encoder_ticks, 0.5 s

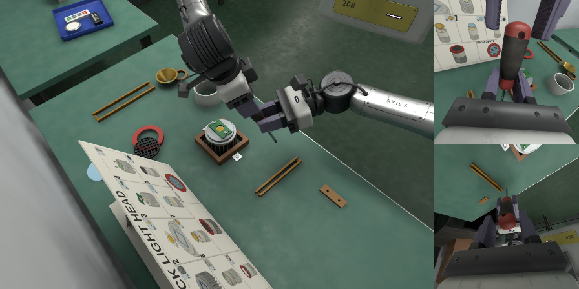R joints 104 27 -99 76 127 -89 -87, 567 -106 1068, -29 29 -91, -70 -71 0, 46. L joints 82 24 -97 113 5 -45 -97, 539 -79 994, 68 -68 -28, -71 -71 0, 28. Torso joints 282. Base. Camera 941 120 1537, -43 -37 -82, -57 82 -7
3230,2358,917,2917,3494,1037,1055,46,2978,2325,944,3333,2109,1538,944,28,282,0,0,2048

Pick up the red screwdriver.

3203,2361,913,2961,3467,1077,1080,46,2978,2325,944,3333,2109,1538,945,0,282,0,0,2048
